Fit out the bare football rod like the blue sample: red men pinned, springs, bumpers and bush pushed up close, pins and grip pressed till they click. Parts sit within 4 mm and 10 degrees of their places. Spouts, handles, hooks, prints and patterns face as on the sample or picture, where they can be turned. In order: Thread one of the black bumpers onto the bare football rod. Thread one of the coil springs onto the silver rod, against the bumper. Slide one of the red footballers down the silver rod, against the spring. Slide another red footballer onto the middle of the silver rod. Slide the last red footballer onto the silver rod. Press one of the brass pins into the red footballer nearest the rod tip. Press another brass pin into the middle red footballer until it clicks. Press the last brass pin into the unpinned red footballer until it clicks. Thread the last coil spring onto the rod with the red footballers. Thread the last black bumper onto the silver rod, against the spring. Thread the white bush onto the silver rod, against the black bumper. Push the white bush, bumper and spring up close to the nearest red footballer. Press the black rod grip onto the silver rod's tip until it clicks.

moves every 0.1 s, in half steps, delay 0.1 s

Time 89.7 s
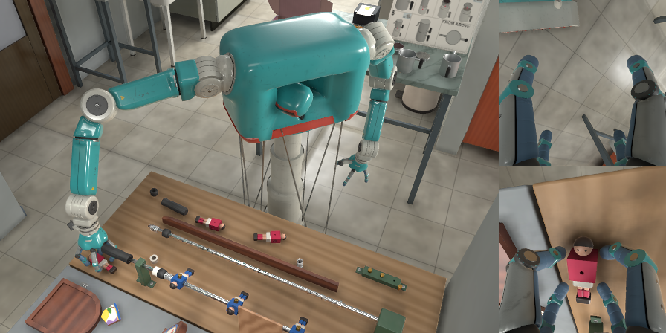C545 R380799446503597478597502523055t500466623i534500623m500534623r466500623e392694506 L611863607488594533416473547126t500573623i573500623m500427623r427500623e625748621

Ri496500500m500496500r504500500
Rt500504500i496500500m500496500r504500500
Rt500504500i496500500m500496500r504500500
Rt500499500i501500500m500496500r504500500
Rt500499500i501500500m500496500r504500500
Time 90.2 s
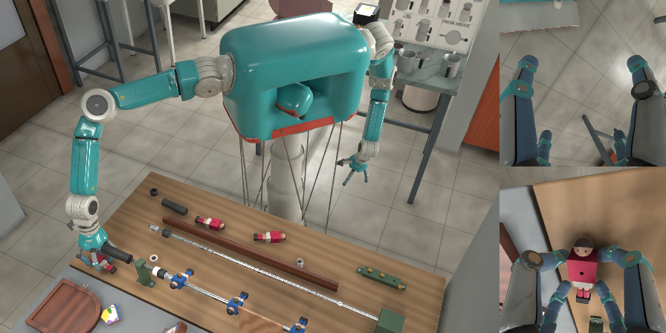C545 R380799446503597478597502523046t500470623i532500623m500529623r471500623e392694506 L611863607488594532416473547126t500573623i573500623m500427623r427500623e625748621

Rm500496500r504500500
Rm500496500r504500500
Rm500496500r504500500
Rt500511497i485500496m500486495r514500495
Rt500522491i470500486m500472485r528500485
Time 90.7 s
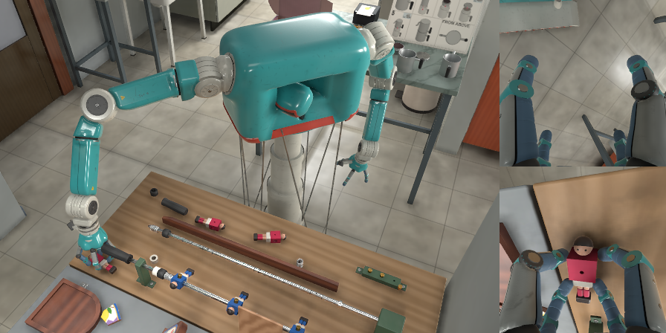C545 R380799446503597478597502523042t500470623i531500623m500526623r475500623e392694506 L611863607488594532416473547126t500573623i573500623m500427623r427500623e625748621

Rt500529485i461500477m500463475r537500475
Rt500526486i463500478
Rm500463475r534500478
Rt500524488
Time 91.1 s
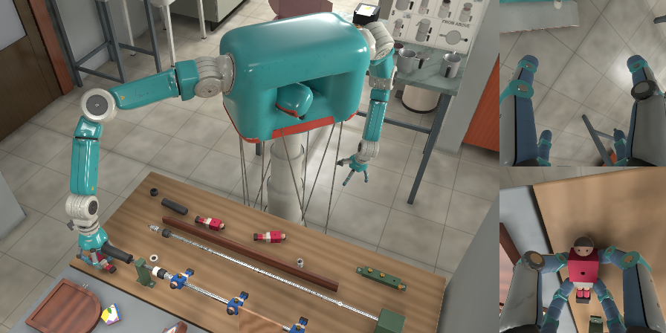C545 R380799446503597478597502523037t500474621i529500622m500525622r477500621e392694506 L611863607488594532416473547126t500573623i573500623m500427623r427500623e625748621

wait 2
R498498501
R495498504
R489498506
R485498510i463501478r534501479
R482498512i463501478r533501479
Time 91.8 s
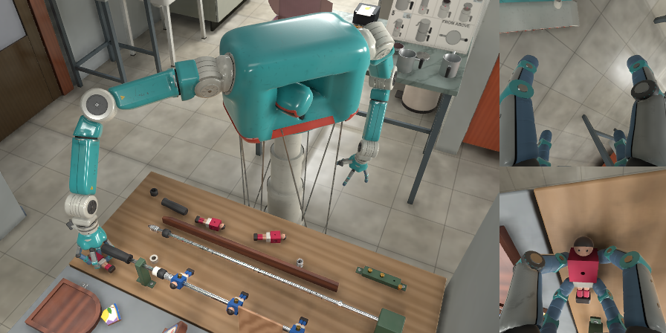C545 R378799447503597478597502523037t500474621i529500622m500525622r477500621e392694507 L611863607488594533416473547126t500573623i573500623m500427623r427500623e625748621

R482496512i463501478r533501479
R483494511i463501478r533501479
R483488511i463502478r533502479
R487470513i463502477m500463474r533502479
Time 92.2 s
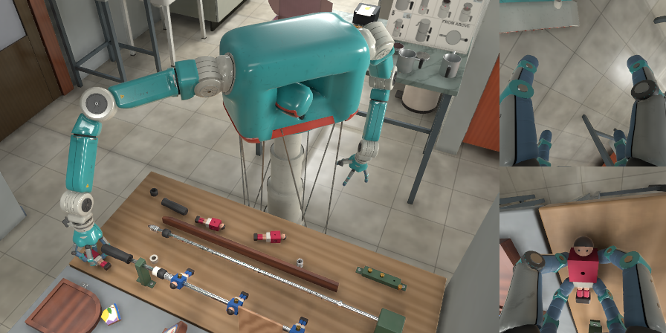C545 R374798449503597478597502523037t500474621i529500622m500525622r477500621e391694509 L611863607488594533416473547126t500573623i573500623m500427623r427500623e625748621

R494452512i463502477r533502479
R499444511500498500500i463502477r533502479
R503448513500494500500i463502477r533502479
R516464520503478500500i463502477r533502479
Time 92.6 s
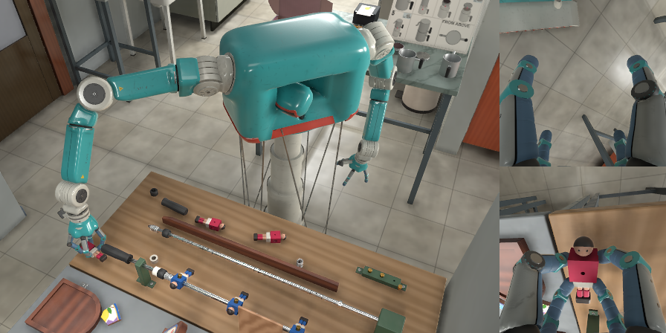C545 R373788452503597478597502524037t500474621i529500622m500525622r477500621e391681509 L611863607488594533416473547126t500573623i573500623m500427623r427500623e625748621

R530482527507458502500i463502477r533502479
R540494534508440504500i463502477r533502479e501480507
R549504538507430502500i463503477r533503479e501486507
R551508541507426499500t500523488i463503477r533503479e501490504
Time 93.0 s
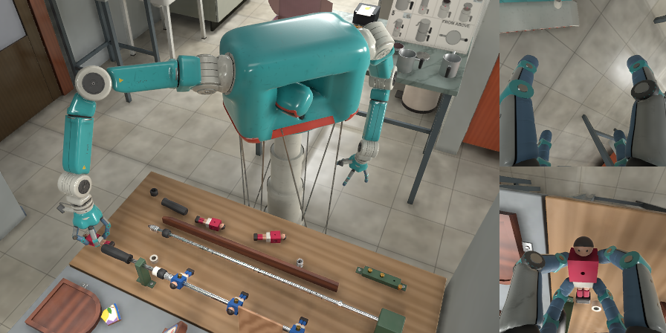C545 R382786460509599486578502562037t500474621i529500622m500525622r477500621e392676510 L611863607488594532416473547126t500573623i573500623m500427623r427500623e625748621

R553506540507424499500i463503477r533503479e499494506
R551506541506424498500i463503477r533503479e498498510
R551508541503426495500i463503477r533503479e498500510
R553508540502426490500i463503477r533503479
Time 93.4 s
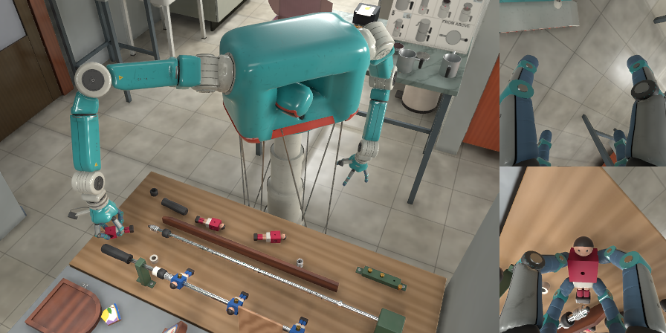C545 R394788469515599497531499595037t500474621i529500622m500525622r477500621e392675511 L611863607488594532416473547126t500573623i573500623m500427623r427500623e625748621

R553506540502426490500i463503477r533503479
R549506538500430490500i463503477r533503480
R543506534498438488500i463503476r533504479
R531504526500456490500i463504476m500463473r533504479
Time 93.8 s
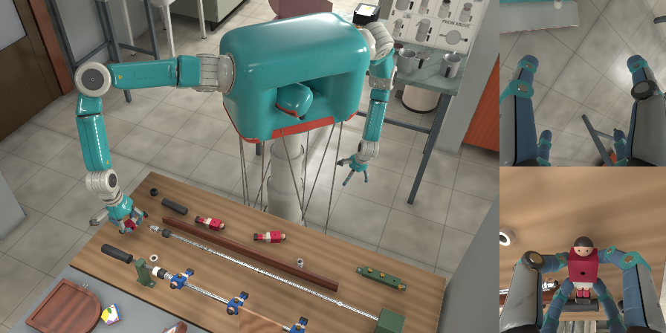C545 R403790477520598505484498599037t500474621i529500622m500525622r477500621e391677513 L611863607488594532416473547126t500573623i573500623m500427623r427500623e625748621

R520500515501472494500i463504476r533504479
Ri463504476r533504479
R503498503i463504477r533504480
R501498502500500500500i463504477r533504480
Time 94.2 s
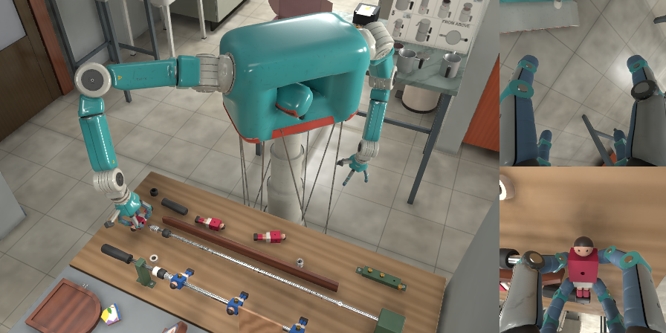C545 R407790479522597509467499594037t500474621i529500622m500525622r477500621e390677513 L611863607488594533416473547126t500573623i573500623m500427623r427500623e625748621

R500498500t500523489i463504477m500462473r533504480
Ri463504477r533504480
R502498499i463504477r533504480
R512500496505498506500i463504477r533504480
R522500492509496514500i463504476m500462472r533504480
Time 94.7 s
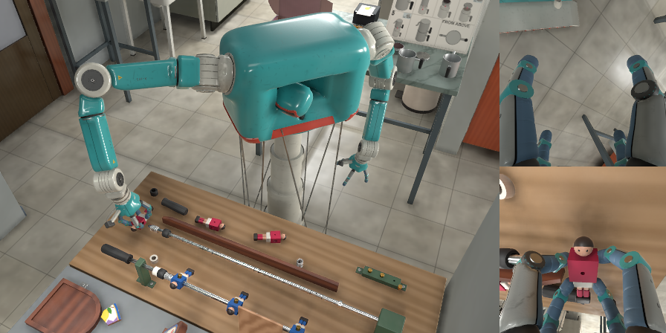C545 R408791479520597511466496594037t500474621i529500622m500525622r477500621e391678512 L611863607488594532416473547126t500573623i573500623m500427623r427500623e625748621

R527498486507498512500i463504476r533504480
R530498486t500522489i463504476r533504480
R531498488501500502500i463504476r533504480
R534498485i463504476r533504480
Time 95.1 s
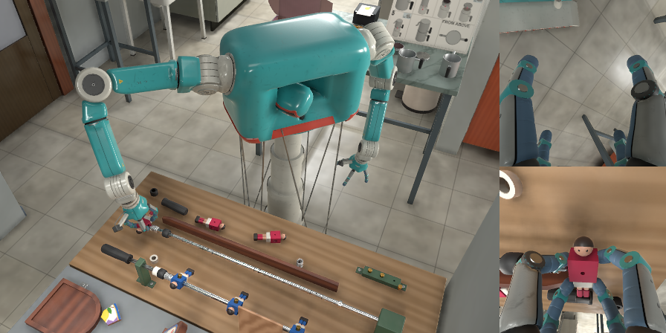C545 R414791477514598514466491594037t500474621i529500622m500525622r477500621e391680509 L611863607488594532416473547126t500573623i573500623m500427623r427500623e625748621

R543498480i463504476r533505480
R552498476i463504476r533505480
R564498471i463504476r533505480
R575498465i463505476m500462471r533505480
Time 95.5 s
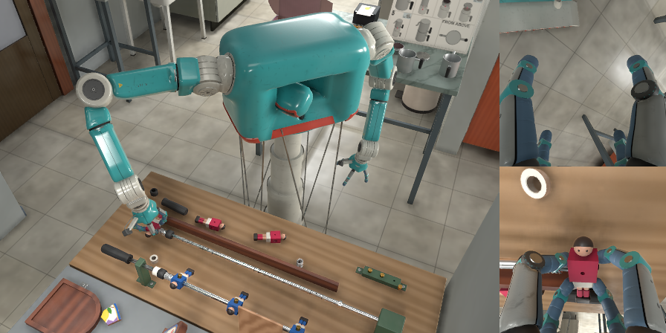C545 R423791473514598515466491594037t500474621i529500622m500525622r477500621e391687508 L611863607488594532416473547126t500573623i573500623m500427623r427500623e625748621

R582496462i463505476m500462472r533505480
R587496461i463505476r533505480
R588498460i463505476r533505480
R588498460i463505476r533505480
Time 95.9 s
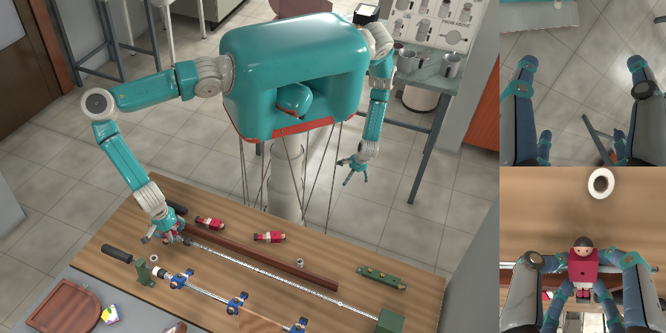C545 R442791464514598515466491594037t500474621i529500622m500525622r477500621e394700503 L611863607488594532416473547126t500573623i573500623m500427623r427500623e625748621

R588498460t500522490i463505476r533505480
R588498460i463505476r533505480
R588498460i463505476r533505480
R588498460t500521490i463505476r533505480
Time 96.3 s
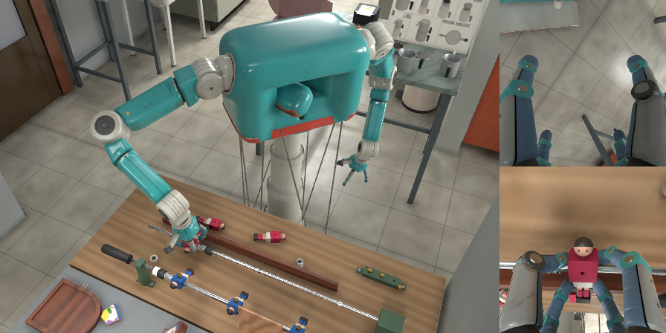C545 R457791456514598515467491594037t500474622i529500622m500525622r477500621e402714494 L611863607488594532416473547126t500573623i573500623m500427623r427500623e625748621

R588498460i463505476r533505480
R588498460i463505476r533505480
R588498460i463505476m500462471r533505480
R588498460i463505476r533505480
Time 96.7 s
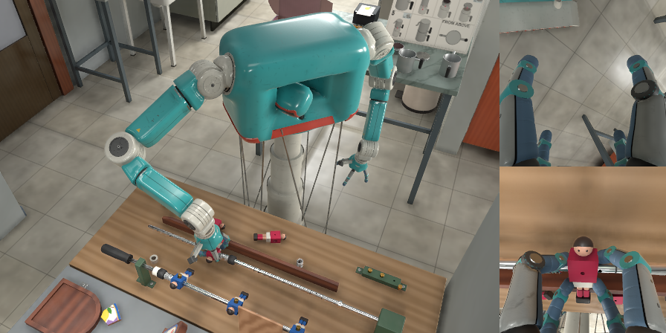C545 R477791447514598515467491594037t500474621i529500622m500525622r477500621e414724483 L611863607488594532416473547126t500573623i573500623m500427623r427500623e625748621

R588496460i463505476r532506480
R588498460i463505476r532506480
R588498460i463505476m500462472r532506480
R588498460i463505476r532506481
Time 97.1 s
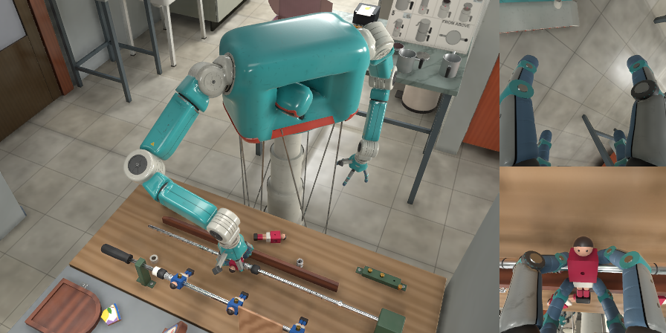C545 R495790439515598515467490594037t500474621i529500622m500525622r477500621e430730473 L611863607488594532416473547126t500573623i573500623m500427623r427500623e625748621

R588498460i463505476r532506481
R587498461i463506476m500462471r532506481
R587498461i463506476r532506481
R587498461i463506476r532506481
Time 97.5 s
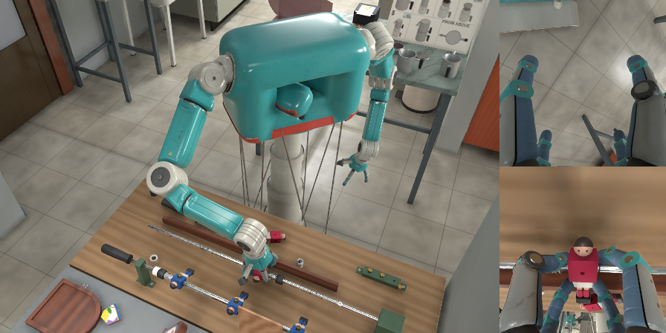C545 R513790430515598515467490594037t500474621i529500622m500525622r477500621e447731465 L611863607488594532416473547126t500573623i573500623m500427623r427500623e625748621

R587498461i463506476r532506481
R587498461t500520491i463506476r532506481
R585498462i463506476r532506481
R581498463i463506476r532506481
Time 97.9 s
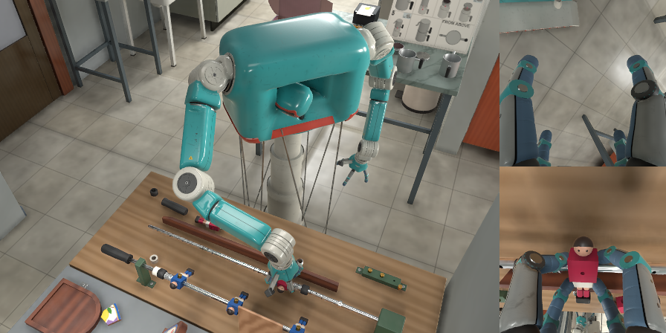C545 R528790423515598516467490594037t500474622i529500622m500525622r477500621e468728460 L611863607488594532416473547126t500573623i573500623m500427623r427500623e625748621

R570498469497500500500i463506476r532506481
R557498475494500499500i463506476r532506481
R545498482494498499500i463506476m499462472r532506481
R534500485496498501500i463506476r532507481
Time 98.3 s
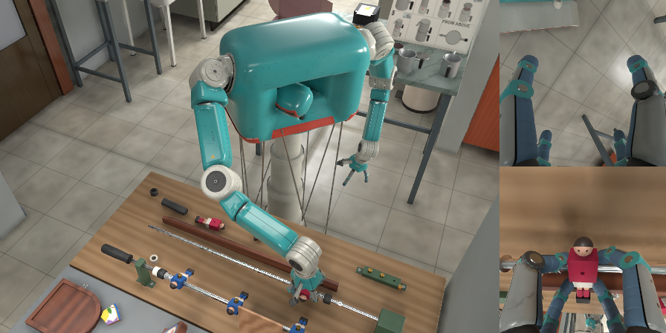C545 R542790417514598513467492594037t500474622i529500622m500525622r477500621e484724459 L611863607488594533416473547126t500573623i573500623m500427623r427500623e625748621

R524500491i463506475m499462471r532507481
R515500496497500500500i463506476m499461470r532507481
R510498497i463506475m499462471r532507481
Ri463506476r532507481
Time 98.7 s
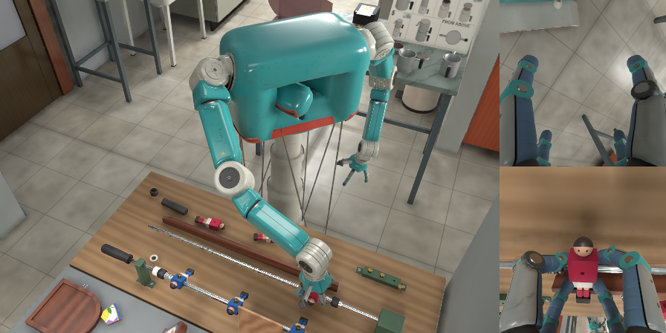C545 R545791416512599512467493594037t500474622i529500622m500525622r477500621e488722459 L611863607488594532416473547126t500573623i573500623m500427623r427500623e625748621

Ri463506475r532507481
Ri463506475r532507481
Ri463506475m499462471r532507481
R512498496i463507475m499462471r532507481
R515498496t500519491i463507475m499462471r532507481
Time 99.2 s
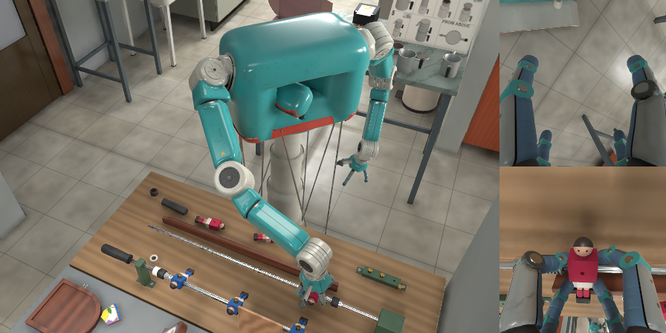C545 R545791416512599512467493594037t500474622i529500622m500525622r477500621e489722459 L611863607488594532416473547126t500573623i573500623m500427623r427500623e625748621

R516498495i463507475m499462471r532507481
R518498493i463507475r532507481
Rt500524487i464500478m500464476r534500478
hold
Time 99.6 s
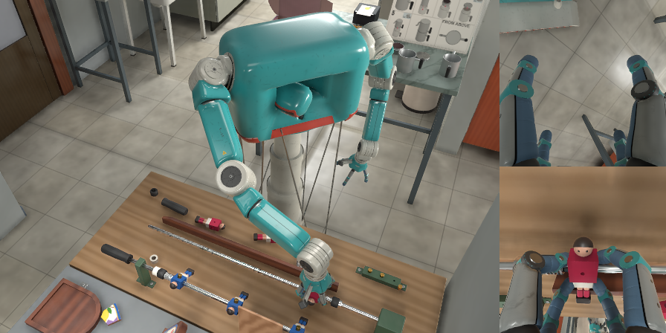C545 R545791415512599512468492594037t500474621i529500622m500525622r477500621e490722459 L611863607488594532416473547126t500573623i573500623m500427623r427500623e625748621

hold
R522496492
R525496493
hold
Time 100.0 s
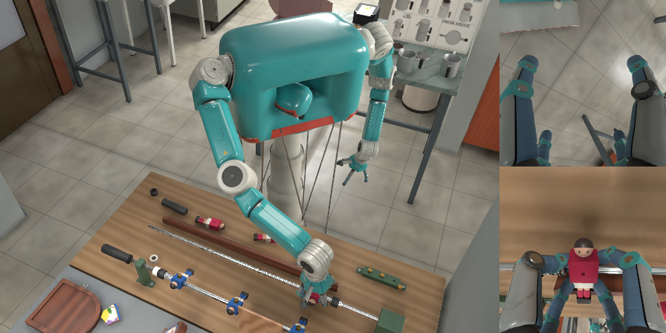C545 R546791414512599512468493594037t500474621i529500622m500525623r478500621e492721459 L611863607488594532416473547126t500573623i573500623m500427623r427500623e625748621

R514498499
hold
hold
R513498500
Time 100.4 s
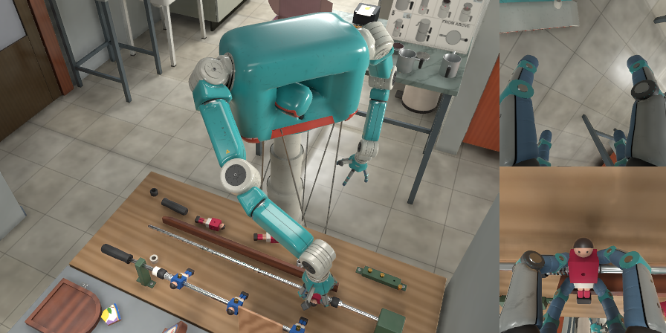C545 R546791414512599512468493594037t500474621i529500622m500525623r478500621e493720460 L611863607488594532416473547126t500573623i573500623m500427623r427500623e625748621

R510498500
R507498502
R501498504
R499498506
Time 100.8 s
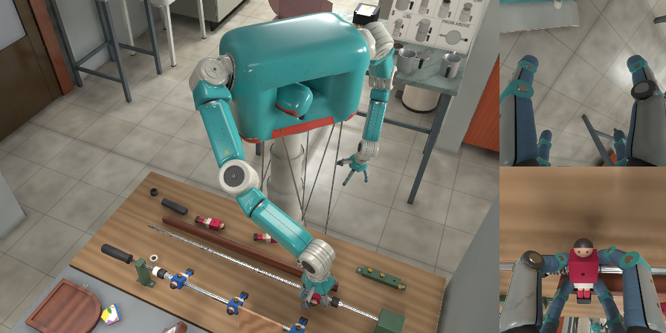C545 R546791414513599511468494595037t500474621i529500622m500525623r478500621e490721459 L611863607488594533416473547126t500573623i573500623m500427623r427500623e625748621

hold
R499498506
hold
hold
R500498503t500513495i480500492m500479491r519500491
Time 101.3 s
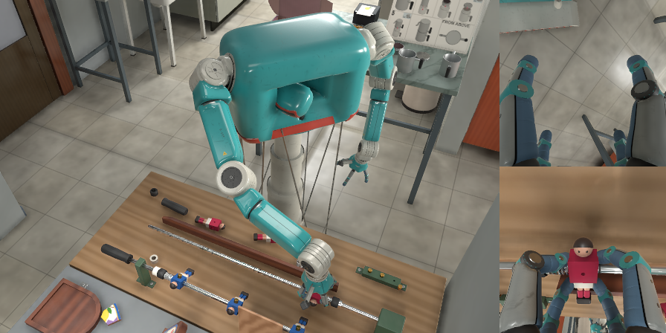C545 R546791415513599511468494595038t500474621i529500622m500525623r478500621e489722459 L611863607488594533416473547126t500573623i573500623m500427623r427500623e625748621

R498498501t500499500i499500500m500499500r501500500
Rt500499500i501500500m500501500r499500500
R498496501t500498500i503500500m500503500r498500500
R499484498t500497500i503500500m500503500r497500500
R496470501500498500500t500492501i508500500m500511500r488500501
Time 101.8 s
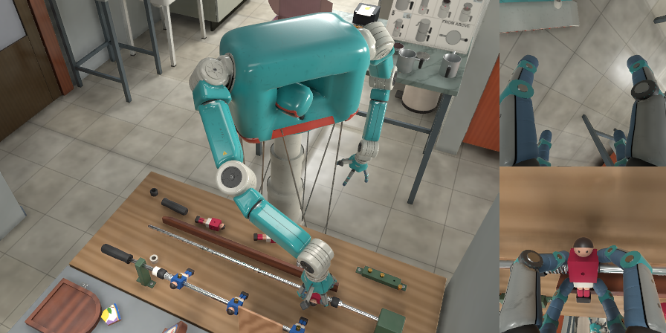C545 R546790415513598511467494594043t500471621i531500623m500528623r475500622e489721459 L611863607488594533416473547126t500573623i573500623m500427623r427500623e625748621

R485462520497494500500t500489501i509500500m500512499r486500500
R468466544496488501500t500492501i506500500m500509499r488500500e419526499
R456474569494482499500t500497501i502500500m500504500r494500500
R450482587493480501500
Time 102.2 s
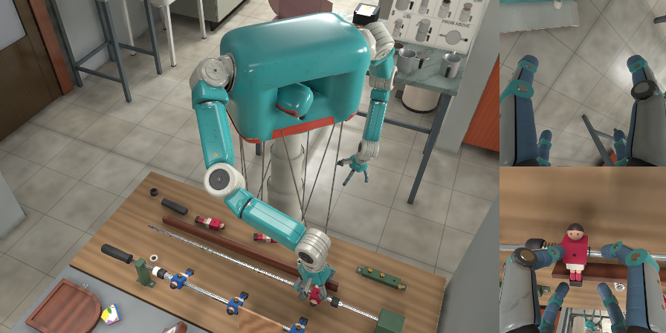C545 R541783421513599510461496592064t500461622i539500623m500538623r463500622e473725458 L611863607488594533416473547126t500573623i573500623m500427623r427500623e625748621

R447488597493478501500
R445488601493476501500
R444488602491476502500
R447490602493476501500
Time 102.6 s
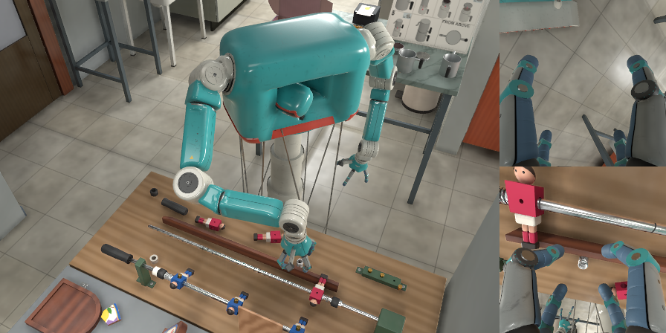C545 R529781441510599504446502584063t500462623i539500623m500539623r462500623e453730463 L611863607488594533416473547126t500573623i573500623m500427623r427500623e625748621

R447504600494476502500
R449520596494476502500e445520537
R459524574494482502500
R473520550496488501500
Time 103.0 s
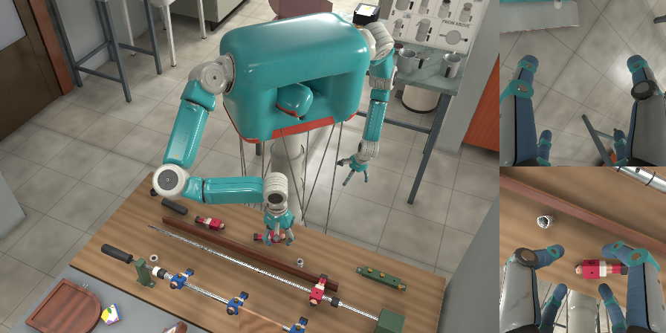C545 R518783462508600500432506573063t500462623i539500623m500539623r462500623e440733470 L611863607488594533416473547126t500573623i573500623m500427623r427500623e625748621

R486512527
R495504509
hold
hold
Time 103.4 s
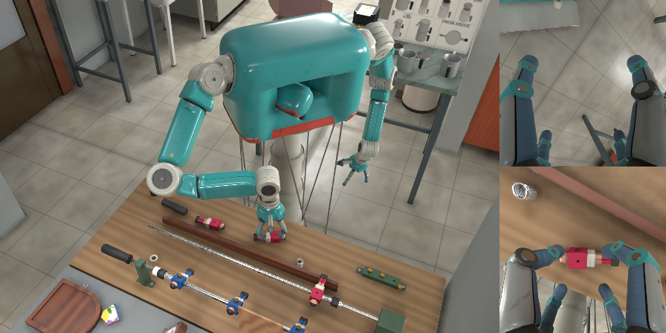C545 R515786467508600499430507571063t500462623i539500623m500539623r462500623e438734471 L611863607488594533416473547126t500573623i573500623m500427623r427500623e625748621

R503508503
R502520509
R503534513501498502500
R503542513
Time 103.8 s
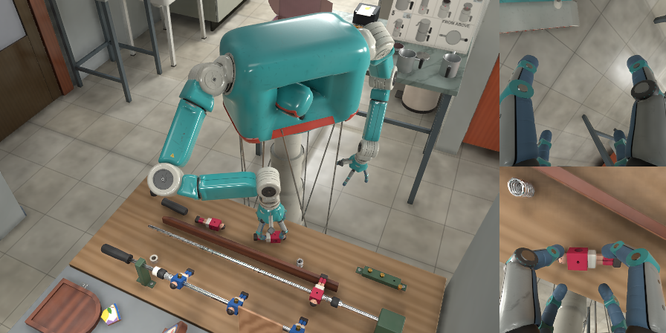C545 R515791469507600499429506571063t500462623i539500623m500539623r462500623e439736473 L611863607488594533416473547126t500573623i573500623m500427623r427500623e625748621

R503540510
R502532506
R501522502
R502512499
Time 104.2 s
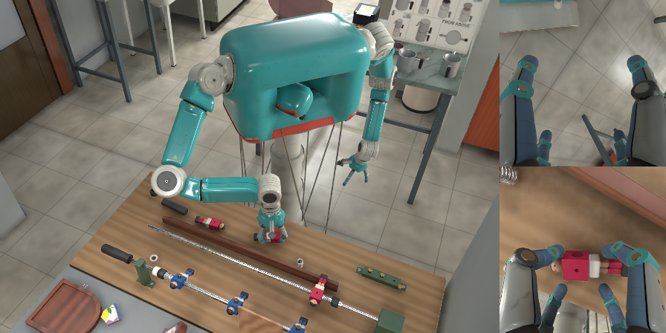C545 R516798470507600500429505570063t500462623i539500623m500539623r462500623e440739475 L611863607488594533416473547126t500573623i573500623m500427623r427500623e625748621

R502504499
hold
hold
Rt500504500i496500500m500496500r504500500
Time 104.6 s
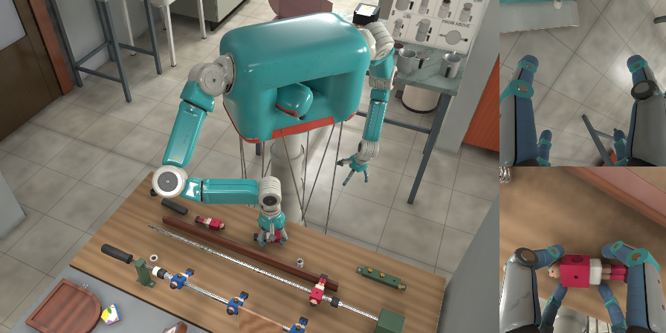C545 R516799470507600500429505570062t500462623i538500623m500538623r462500623e440739475 L611863607488594533416473547126t500573623i573500623m500427623r427500623e625748621

Rt500505500i495500500m500495500
Rt500505500m500495500r504500500
Rt500505500i495500500m500495500r504500500
Rt500505500i496500500m500495500r504500500
Rt500505500i496500500m500495500r504500500
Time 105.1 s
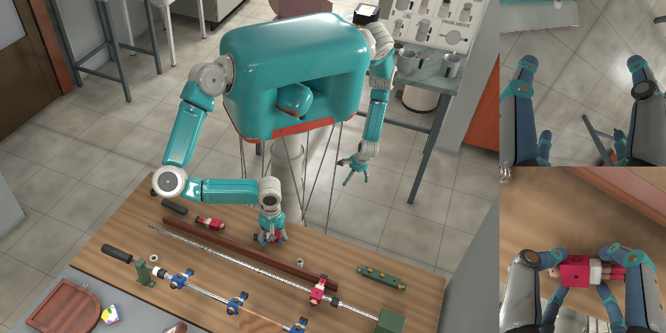C545 R516799470507600500429505570052t500468623i533500623m500533623r466500623e440739475 L611863607488594533416473547126t500573623i573500623m500427623r427500623e625748621

Rt500505500i496500500m500495500r504500500
Rt500503500i496500500m500495500r504500500
Rt500499500i496500500m500495500r499500500
Ri496500501m500494500
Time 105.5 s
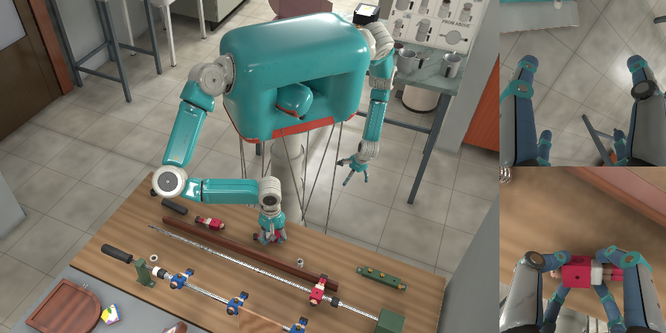C545 R516799470507600500429505570043t500471624i528500623m500528623r469500623e440739475 L611863607488594533416473547126t500573623i573500623m500427623r427500623e625748621

Ri496500500m500494499
Ri495500500m500499499
Rt500507498i493500497m500492497r508500498
Rt500516494i480500491m500479490r521500493
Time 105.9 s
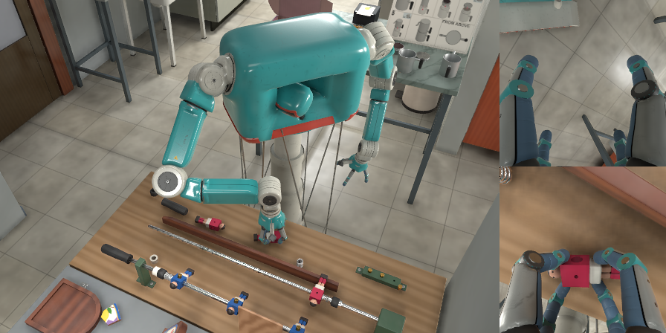C545 R516799470507600500429505570042t500470623i526500623m500526623r467500623e440739475 L611863607488594533416473547126t500573623i573500623m500427623r427500623e625748621

Rt500523489i470500483m500468482r532500485
Rt500523489i469500481m500467480r532500484
Ri470500482m500468481
Rt500521490r530500485
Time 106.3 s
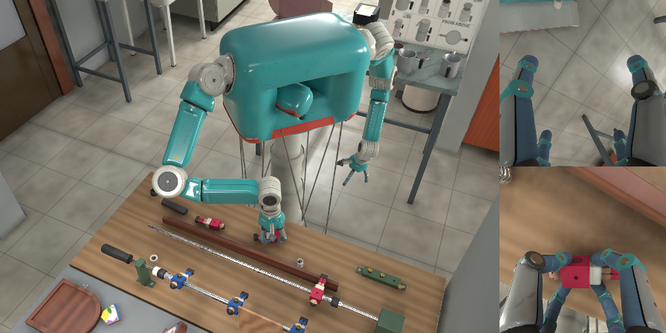C545 R516799470507600500429505570036t500474622i524500622m500523622r471500622e440739475 L611863607488594533416473547126t500573623i573500623m500427623r427500623e625748621

hold
hold
R498480501
R491462502500504500500
R467444504500518500500
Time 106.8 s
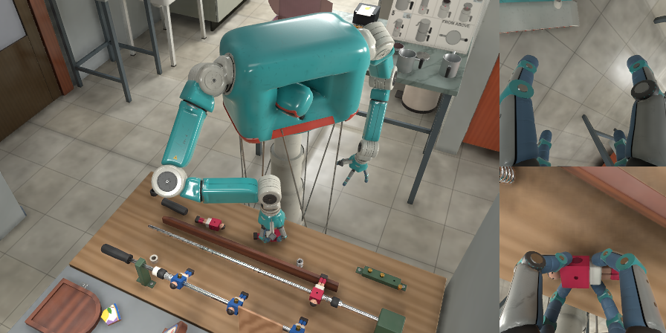C545 R515795470507600499430506571036t500474622i524500622m500523622r471500622e439738475 L611863607488594533416473547126t500573623i573500623m500427623r427500623e625748621

R438434506501532502500
R417432505504544502500
R405436500504550502500
R400448488503552503500
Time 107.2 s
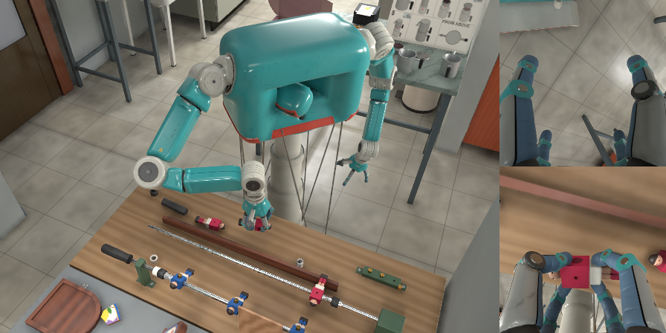C545 R496780470506600499459504591036t500474622i524500622m500523622r471500622e423730479 L611863607488594533416473547126t500573623i573500623m500427623r427500623e625748621

R401464472503552503500
R401480454503550500500
R401492438503550500500
R401500431503550503500
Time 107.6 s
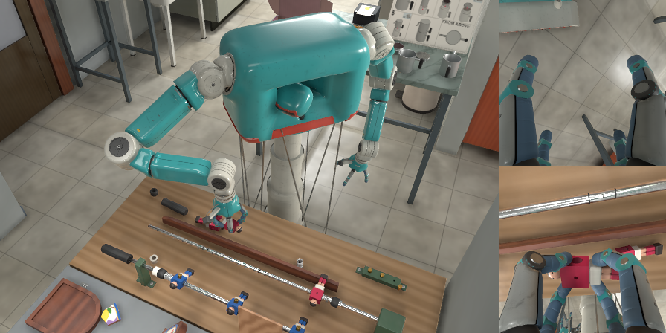C545 R476776461506600499493502600036t500474622i524500622m500523622r471500622e406715487 L611863607488594533416473547126t500573623i573500623m500427623r427500623e625748621

R402502430503550503500
R404502439501548502500
R403500453500548503500i470501483m501468481r530501485
R404500477500550503500i470501483m501468481r530501485
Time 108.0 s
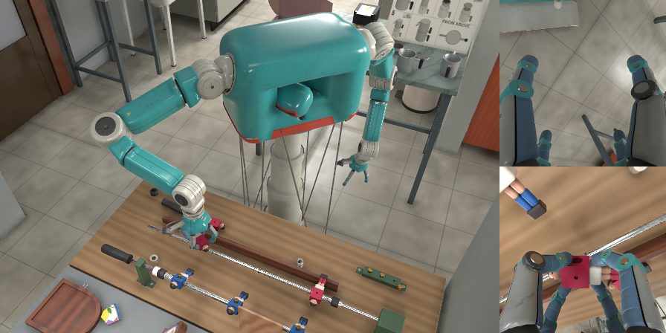C545 R455777448504600499530500595036t500474622i524500622m500523622r471500622e399705494 L611863607488594533416473547126t500573623i573500623m500427623r427500623e625748621

R408502500501550502500i470501483m501468481r530501485
R410502526501548502500i470501483m502468481r530501485
R412502550500548503500i470501483m502468481r530501485
R416502568500548503500i470501483m502468481r530501485e494368521
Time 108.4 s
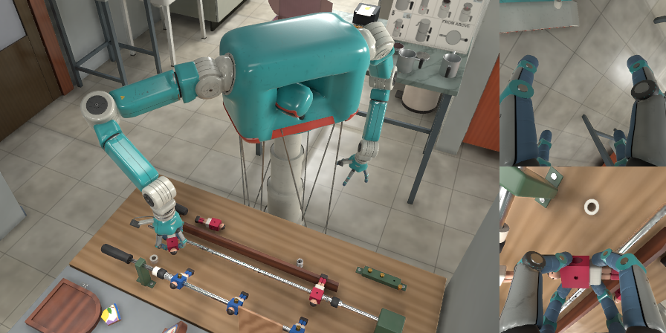C545 R432778454502600498566500575036t500474622i524500622m500523622r471500622e393690503 L611863607488594533416473547126t500573623i573500623m500427623r427500623e625748621

R419502581501548502500i470501483m502468481r530501485e526336481
R420500585501548502500i470501483m502468481r530501485e551346458
R419500584498548501500i470501483m502468481r530501485e554392462
R425514579500544500500i470501483m502468481r530502485e529454479
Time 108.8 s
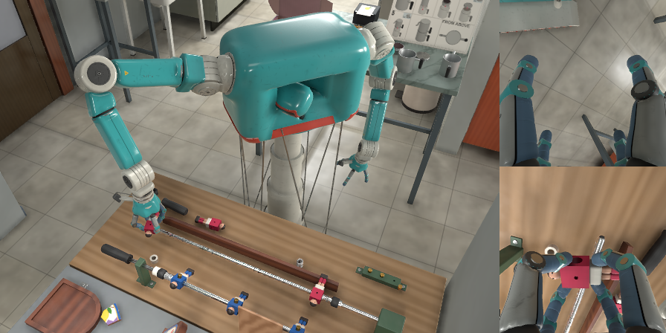C545 R415779473500600498588501547036t500474622i524500622m500523622r471500622e401659497 L611863607488594533416473547126t500573623i573500623m500427623r427500623e625748621

R436528567500536500500i470502483m502468481r530502485
R460546543500522500500i470502483m502468481r530502485
R486556514500508500500i470502483m502468480r530502484
R498540501i470502483m502468480r530502484
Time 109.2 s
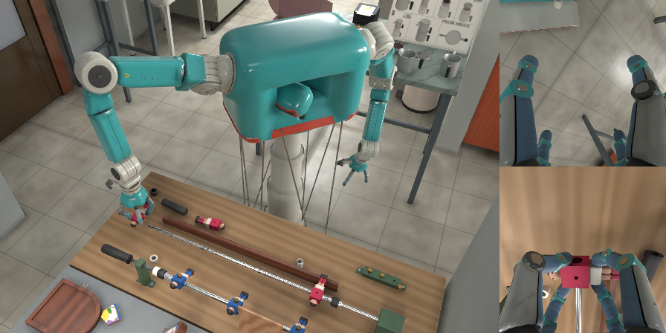C545 R408790480501600498594500534036t500474622i524500622m500523622r471500622e397666501 L611863607488594532416473547126t500573623i573500623m500427623r427500623e625748621

Ri470502483m502468480r530502484
Ri470502483m502468480r530502484
R502496499i470502483m502468480r530502484
Ri470502483m503468480r530502484
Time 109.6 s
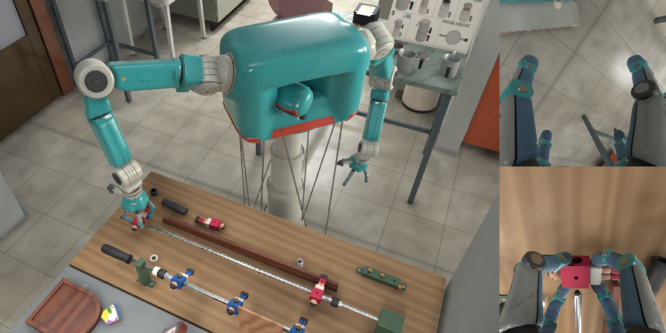C545 R408791480500600498594501534036t500474622i524500622m500523622r471500622e395669503 L611863607488594533416473547126t500573623i573500623m500427623r427500623e625748621

Ri470502483m503468480r530502484
R506498498500502500500i470502483m503468480r530502484
R517500492500504500500i470502483m503468480r530502484
R524500488502504499500i470502483m503468480r530502484
